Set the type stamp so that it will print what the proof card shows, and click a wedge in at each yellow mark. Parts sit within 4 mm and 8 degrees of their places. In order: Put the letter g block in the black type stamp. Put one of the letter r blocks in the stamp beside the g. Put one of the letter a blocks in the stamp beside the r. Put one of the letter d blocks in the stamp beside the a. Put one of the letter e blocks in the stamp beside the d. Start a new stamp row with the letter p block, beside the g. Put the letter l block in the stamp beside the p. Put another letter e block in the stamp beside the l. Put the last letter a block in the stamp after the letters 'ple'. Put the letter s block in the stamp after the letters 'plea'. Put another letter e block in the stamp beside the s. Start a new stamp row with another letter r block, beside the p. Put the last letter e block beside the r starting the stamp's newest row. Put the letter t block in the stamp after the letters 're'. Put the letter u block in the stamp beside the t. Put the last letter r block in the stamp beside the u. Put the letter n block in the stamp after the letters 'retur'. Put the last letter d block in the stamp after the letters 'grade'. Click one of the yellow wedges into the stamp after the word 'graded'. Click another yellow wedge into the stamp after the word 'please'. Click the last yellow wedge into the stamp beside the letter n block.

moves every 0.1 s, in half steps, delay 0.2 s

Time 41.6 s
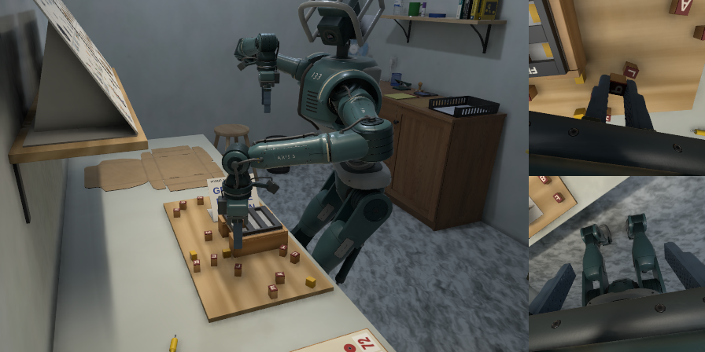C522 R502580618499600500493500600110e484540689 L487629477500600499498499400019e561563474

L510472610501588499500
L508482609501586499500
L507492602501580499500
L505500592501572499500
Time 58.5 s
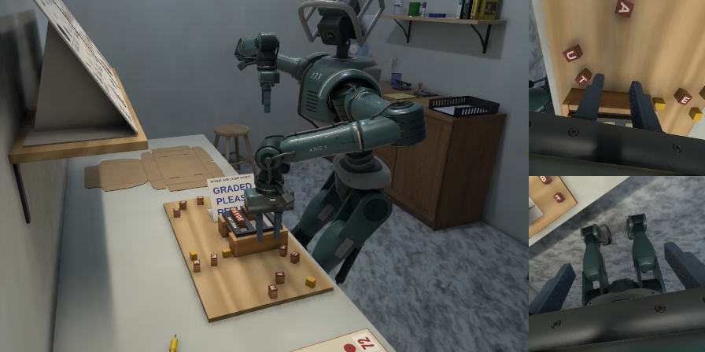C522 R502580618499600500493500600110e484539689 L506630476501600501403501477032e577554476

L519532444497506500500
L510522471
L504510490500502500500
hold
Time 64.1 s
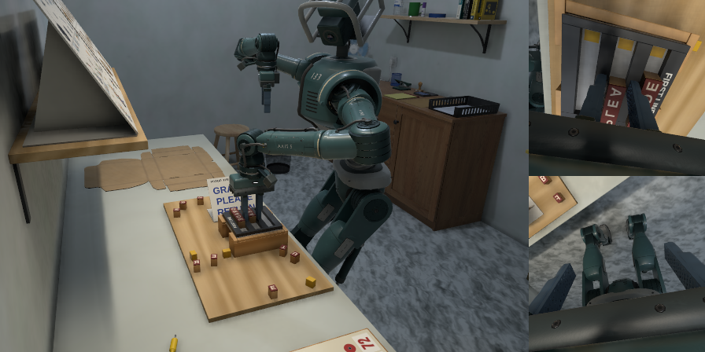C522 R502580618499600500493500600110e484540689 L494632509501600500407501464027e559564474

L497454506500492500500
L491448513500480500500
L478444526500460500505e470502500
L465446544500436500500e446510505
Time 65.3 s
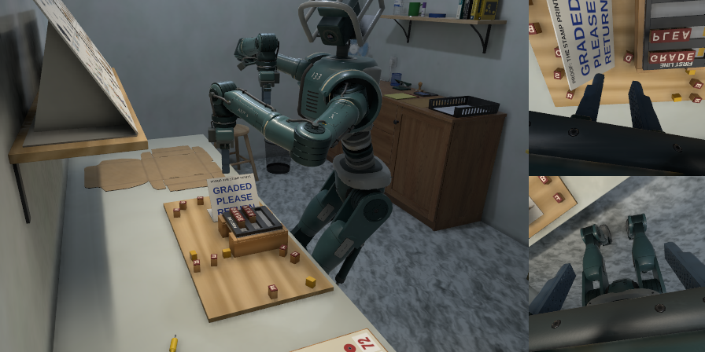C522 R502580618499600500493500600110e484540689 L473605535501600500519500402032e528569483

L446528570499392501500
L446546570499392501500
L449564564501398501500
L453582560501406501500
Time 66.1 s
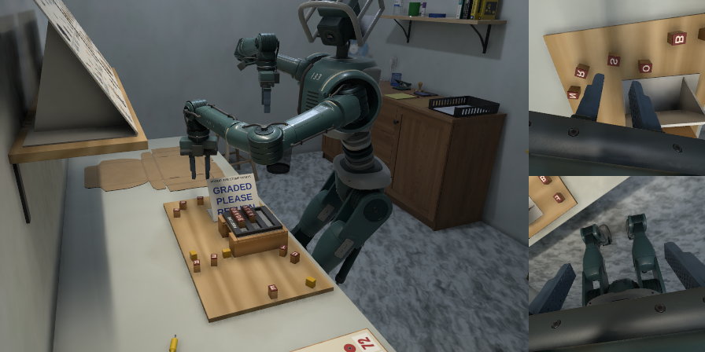C522 R502580618499600500493500600110e484540689 L452627563501600500600499506032e503577507

L500536500
L501514499
hold
L500500500
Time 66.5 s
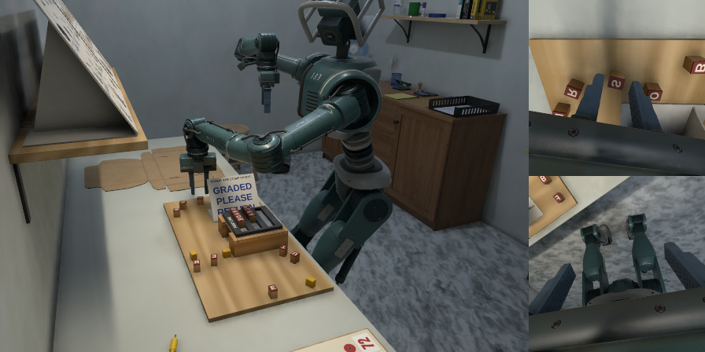C522 R502580618499600500493500600110e484540689 L451639564500600500599500514032e503584510

hold
L500512500
L499530501499504499500
L499532501
L499518501500502500500
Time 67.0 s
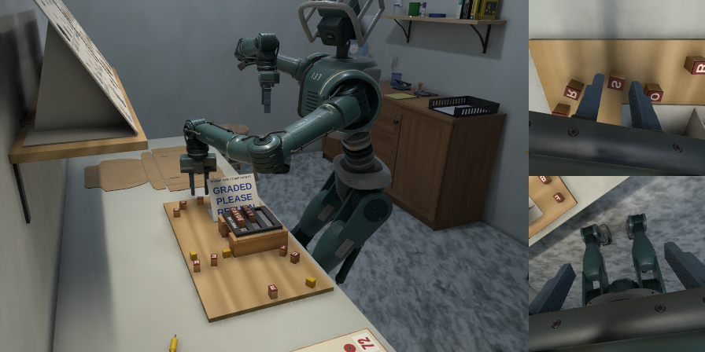C522 R502580618499600500493500600110e484540689 L451640564500600500599500514032e503584510

L500506500501502501480
hold
hold
L500500500
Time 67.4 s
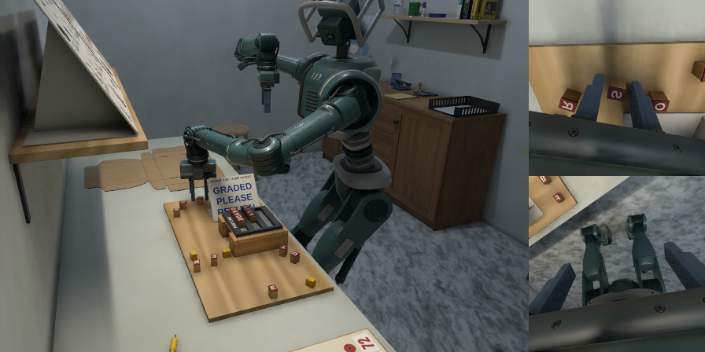C522 R502580618499600500493500600110e484540689 L451644564501600500599499512029e503586511

hold
hold
L500490500
L500474500500500500490
L500452500
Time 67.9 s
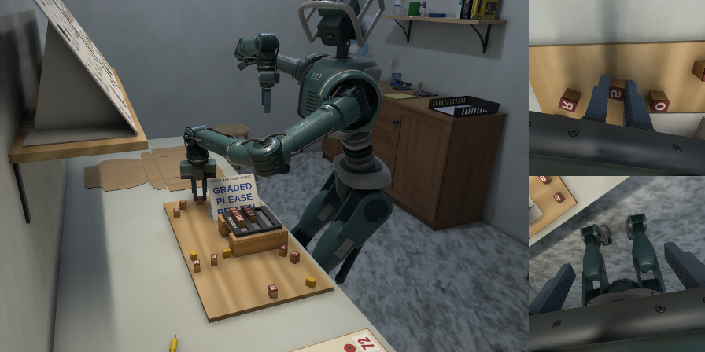C522 R502580618499600500493500600110e484540689 L451644564500600500599500511019e503586510

L500432500
L504418496499506499500
L511410488499518499500
L522406471500540500500
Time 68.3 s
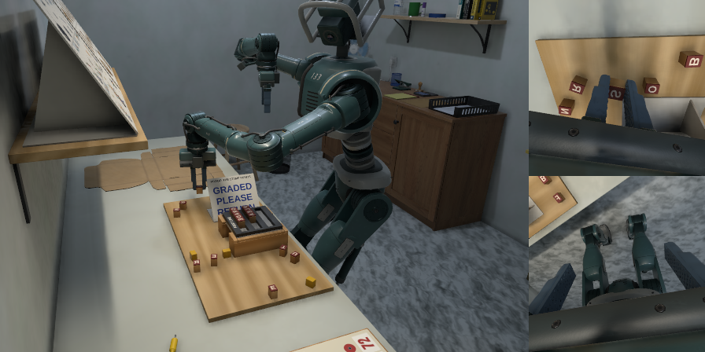C522 R502580618499600500493500600110e484540689 L451632564500600500599500511019e502583509

L535410451500564500500e527452451
L549422436500586500500e540456442
L555436429500598497500e551456436
L555452426500602497500e564458434
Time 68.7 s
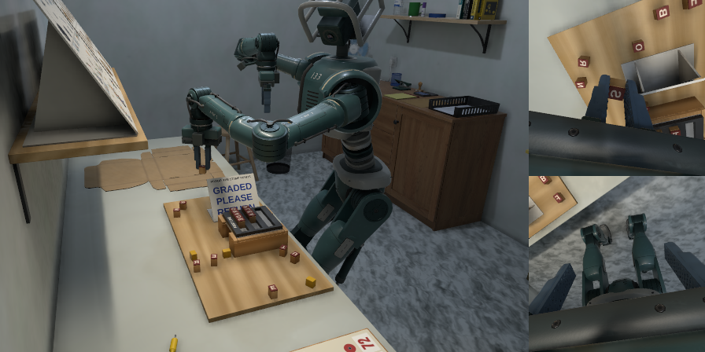C522 R502580618499600500493500600110e484540689 L457612556499600500596500473019e505573503

L558466423499604499500e569466441
L558482423499606499500
L558496423500606497500
L555504423500606497500
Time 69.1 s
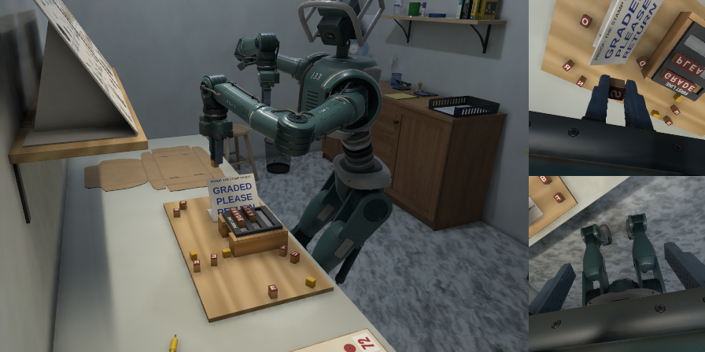C522 R502580618499600500493500600110e484540689 L470603540500600499550500413019e519565489

L558516423499606499500
L557522424500606500500
L557528424500606500500
L554534427500602500500
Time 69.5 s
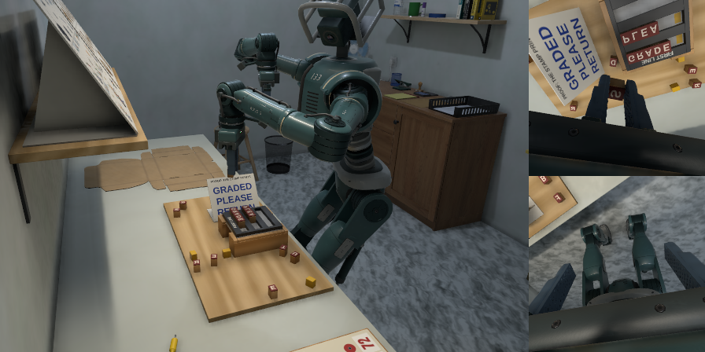C522 R502580618499600500493500600110e484540689 L482604523500600500472500404019e538564479

L549538433499592499500
L540544445499576499500
L528546464500552500500
L515546481500528500500
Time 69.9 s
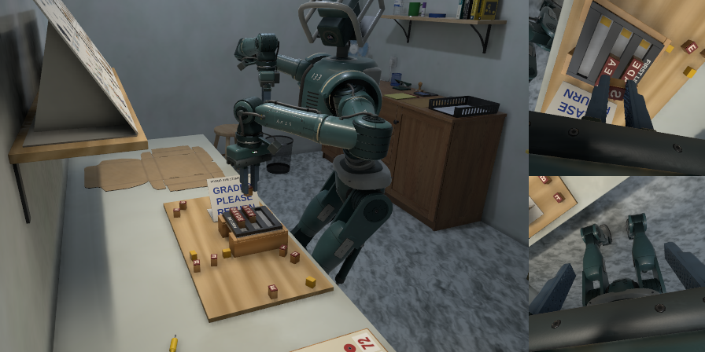C522 R502580618499600500493500600110e484540689 L494612507501600500415501447019e559562474

L504548493500512500500
L499544499
L499540501
L500528500
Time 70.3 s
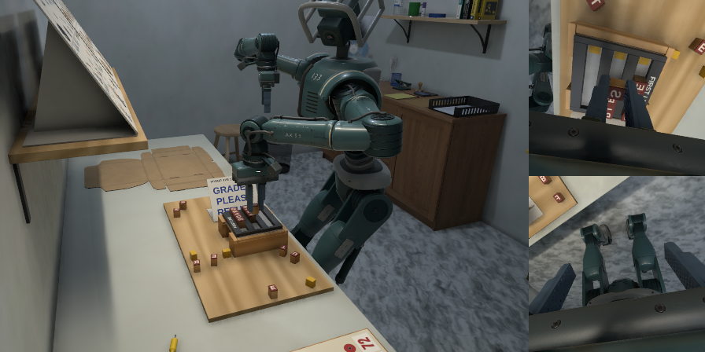C522 R502580618499600500493500600110e484540689 L497623504501600500407501464019e565560474

L500512500
hold
hold
hold
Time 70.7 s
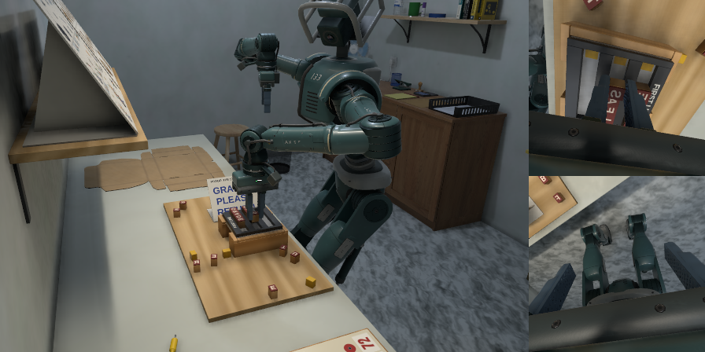C522 R502580618499600500493500600110e484540689 L497628504501600500407501464019e565561474

hold
hold
L501498499
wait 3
L499504504
L497506506
L499508504
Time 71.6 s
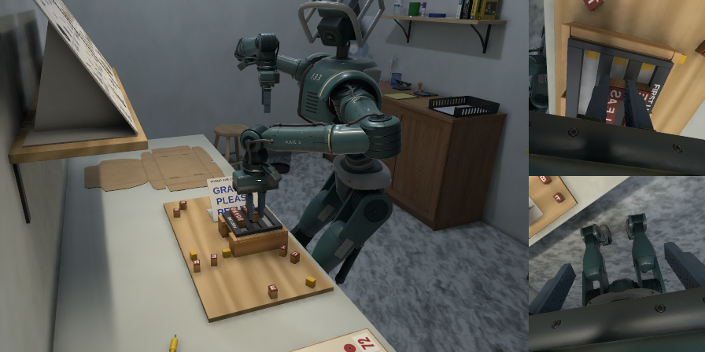C522 R502580618499600500493500600110e484540689 L497627504500600500407501464019e565561474

L499510501
L499512501
L499512504
L499510504
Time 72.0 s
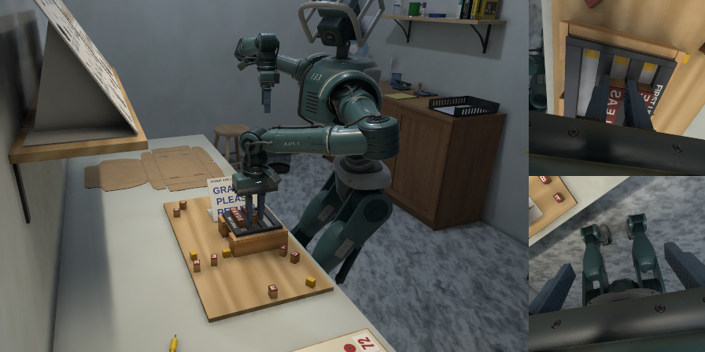C522 R502580618499600500493500600110e484540689 L496629504501600500407501464019e564561474

L499506501
L500504500
hold
hold
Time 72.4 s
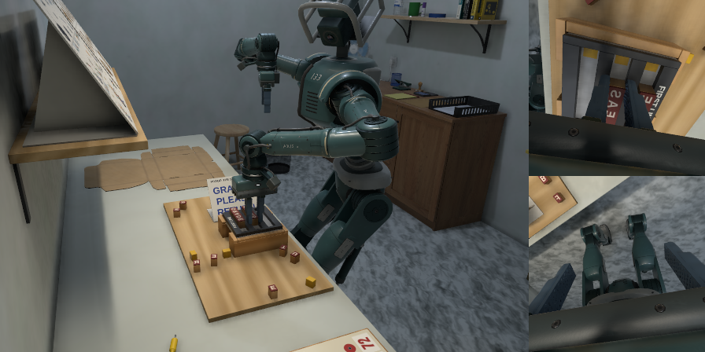C522 R502580618499600500493500600110e484540689 L496631505501600500407501464019e563562474

L500500500500500500510
L500500500500500500508
hold
hold
L500498500
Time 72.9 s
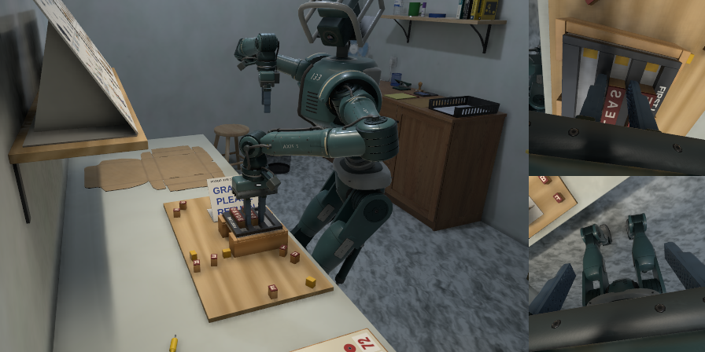C522 R502580618499600500493500600110e484540689 L496631505501600500407501464027e563562474

L500484500
L500468500
L500464497500498500500
L503468491500492500505
L506482470500476500500
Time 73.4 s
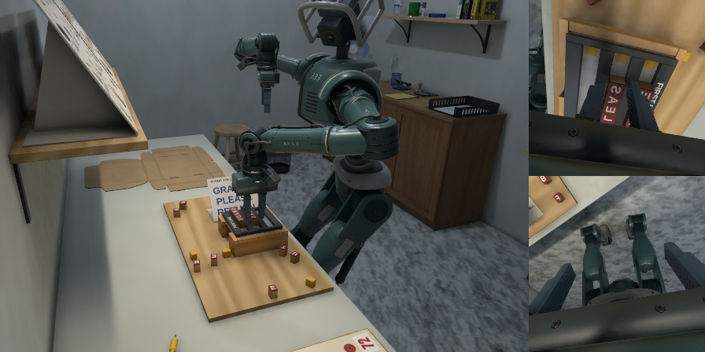C522 R502580618499600500493500600110e484540689 L496628505500600500407500464027e564562474

L512496446500458500500
L518506419500438500500
L520516402500424500500
L523524393500418500500
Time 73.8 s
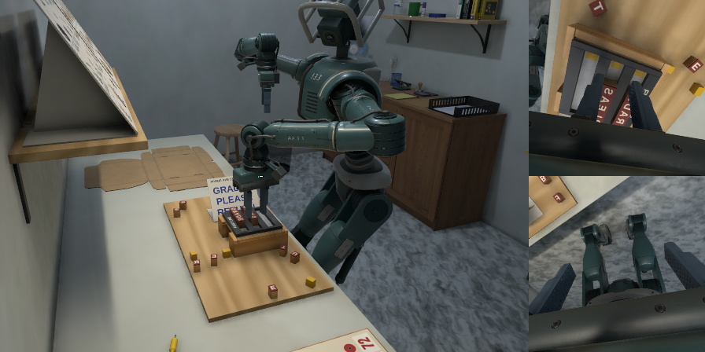C522 R502580618499600500493500600110e484540689 L497624498500600500415500447032e568559474

L524530389500414500500
L523532390500416500500
L523534390500416500500
L522534400497422500500
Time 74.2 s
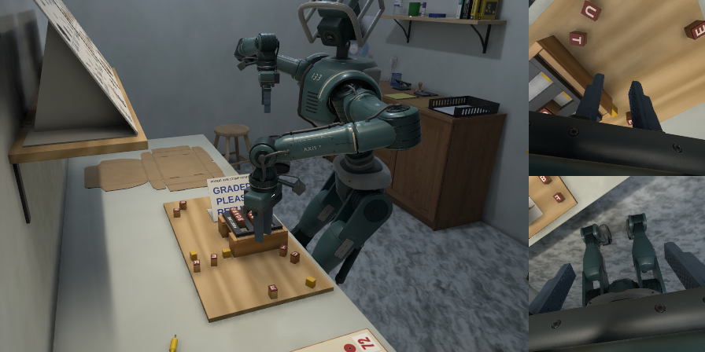C522 R502580618499600500493500600110e484540689 L502628476500600501461501408032e575556475

L519532412497432500500
L512526437500452500500
L507520463500470500500
L504512481
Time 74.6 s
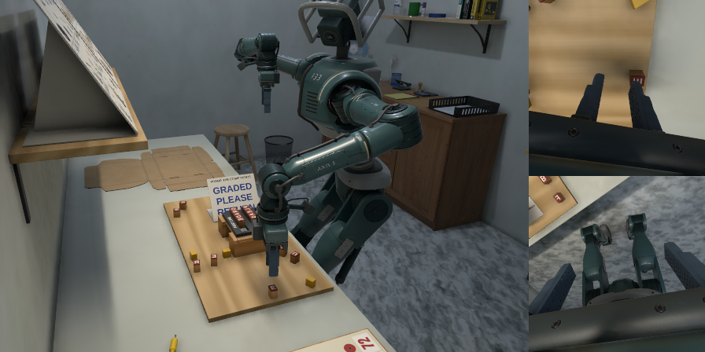C522 R502580618499600500493500600110e484540689 L507636453500600500520500402032e574556475

hold
L500500503500500500500
hold
L500498500
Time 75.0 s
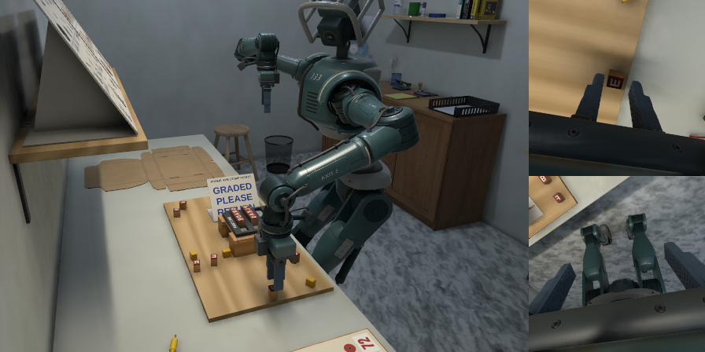C522 R502580618499600500493500600110e484540689 L508639448500600500533500406032e573557475

L500502500
L500520500
L500536500500502500500
L500528500
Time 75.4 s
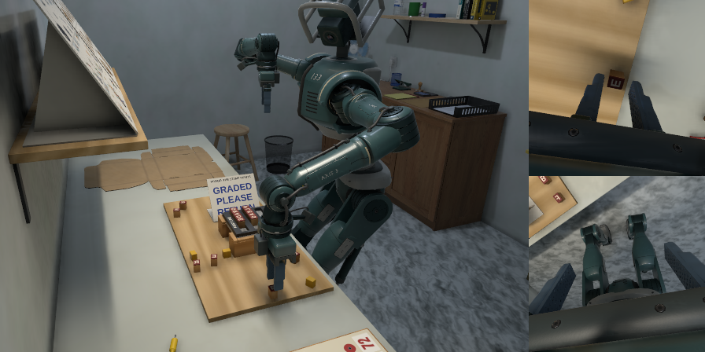C522 R502580618499600500493500600110e484540689 L508639448500600501533500406032e573557475

L500512500500500500480
hold
hold
hold
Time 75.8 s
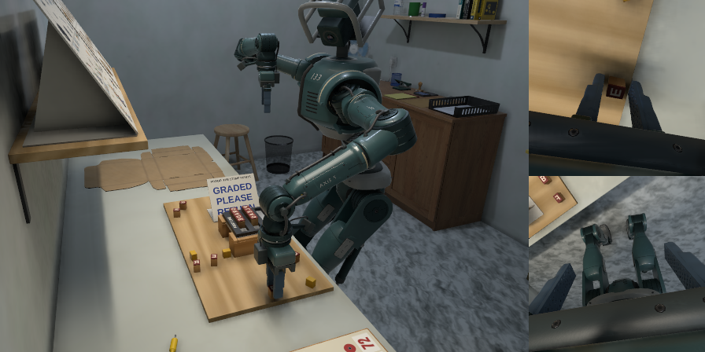C522 R502580618499600500493500600110e484540689 L508644448501600501533500405027e571558475

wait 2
L499498501500502500500
L496488513499512501490
L494474530499526501500
L489462558500548500500
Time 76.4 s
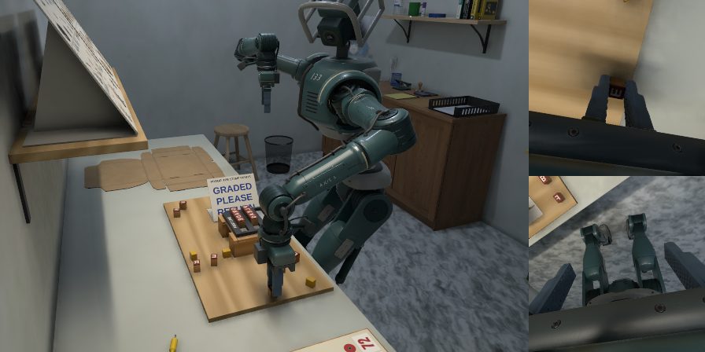C522 R502580618499600500493500600110e484540689 L508644449500600501531500405019e571558475

L483456583501568499500
L480454598500582497500
L477452610500592500500e504506498
L479454611500594500500
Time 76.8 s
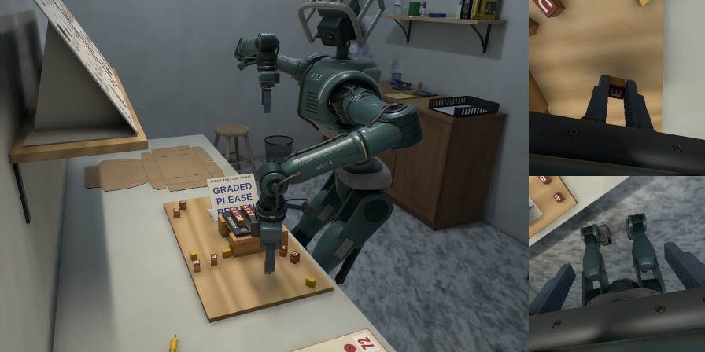C522 R502580618499600500493500600110e484540689 L505635463500600500490500401019e575555475

L479460611501592499500
L480470604501586499500
L481478591501578499500
L487492564501556499500
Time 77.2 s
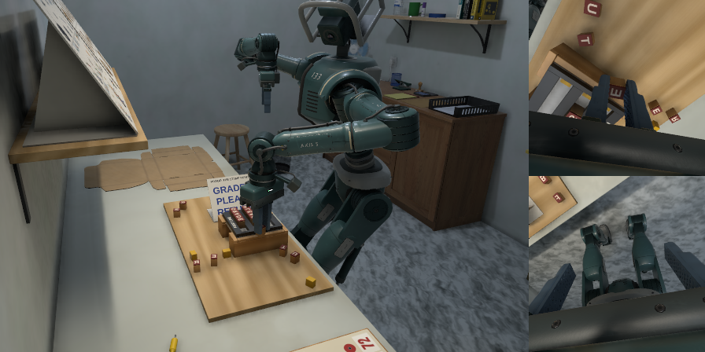C522 R502580618499600500493500600110e484540689 L500626488501600500427500432019e574556475

L491506539500532500500
L496518519501514501500
L500524506
L501516499
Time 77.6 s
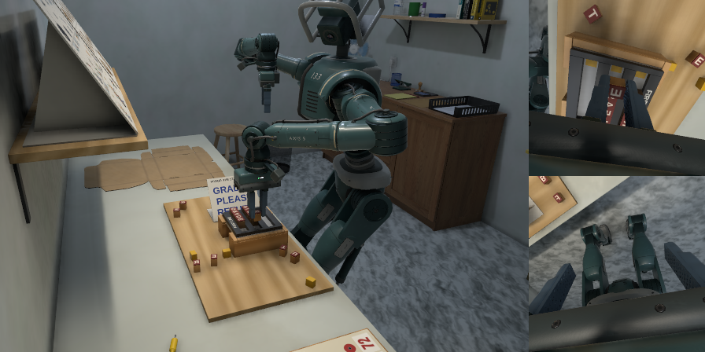C522 R502580618499600500493500600110e484540689 L498625500501600500407500463019e568559474

L500506500500500500500
hold
hold
L499502501
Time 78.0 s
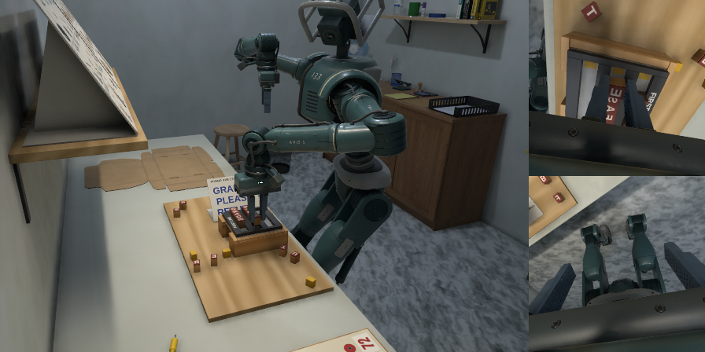C522 R502580618499600500493500600110e484540689 L498628501500600500407500464019e567559474

L497504503
L499508501
L499510501
L500512503
L500512503
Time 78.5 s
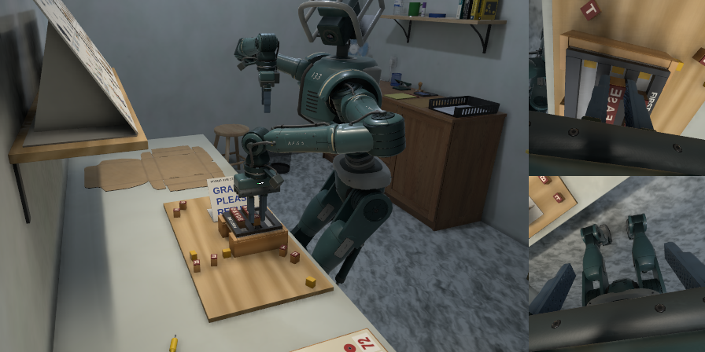C522 R502580618499600500493500600110e484540689 L498629501500600500407500464019e567560474

L499508504
L497506503
L499504501
hold
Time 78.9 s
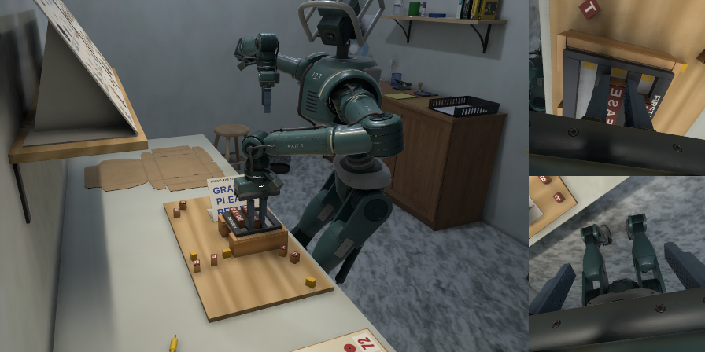C522 R502580618499600500493500600110e484540689 L497631502500600500407500464019e566560474

hold
L500502500500500500510
L500502500500500500508
hold
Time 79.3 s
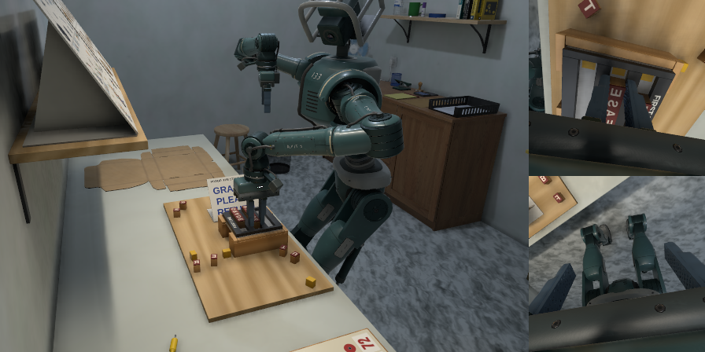C522 R502580618499600500493500600110e484540689 L497631502500600500407500464019e565560474

hold
L500490500
L500474500
L499464499500498500500
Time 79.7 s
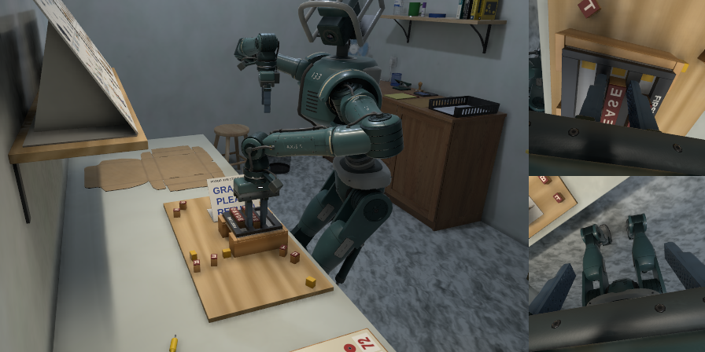C522 R502580618499600500493500600110e484540689 L497631502500600500407501464027e565560474

L497468497500496500500
L484480488500484500505
L466496472500464500500
L446510455500442500500
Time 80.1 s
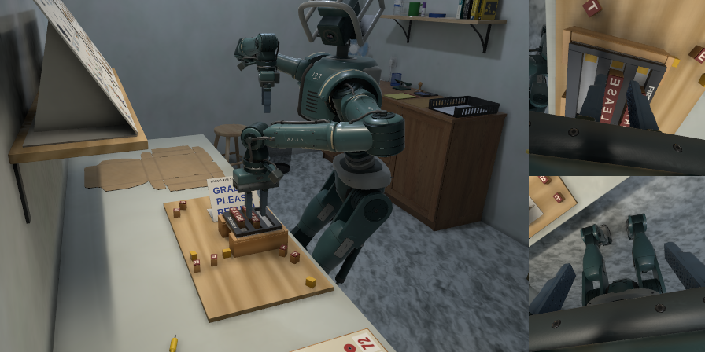C522 R502580618499600500493500600110e484540689 L497625501500600500408500461027e566560474

L429522442500422500500
L415528432500408500500
L412534427500404500500
L415536429499408501500e424528517
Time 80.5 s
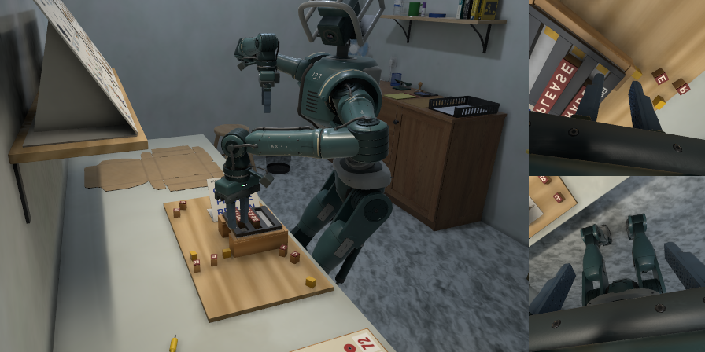C522 R502580618499600500493500600110e484540689 L483627490501600500438501422032e558563474

L423536436499414501500e426524521
L436534449499432501500e439520522
L459530465499454501500
L478518480497476500500
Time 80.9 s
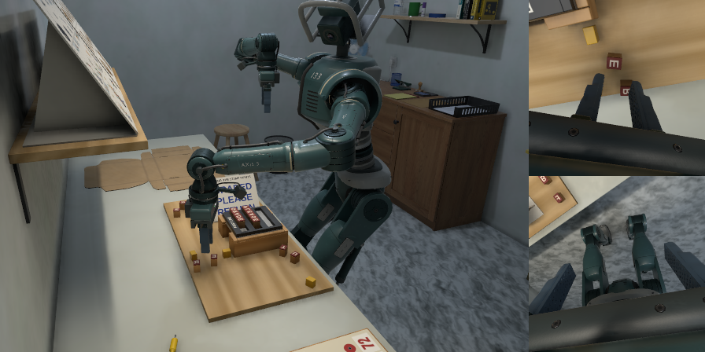C522 R502580618499600500493500600110e484539689 L466635476501600501501501400032e541570478

L491508492497492500500
L497502500499498501500
L500500500
hold
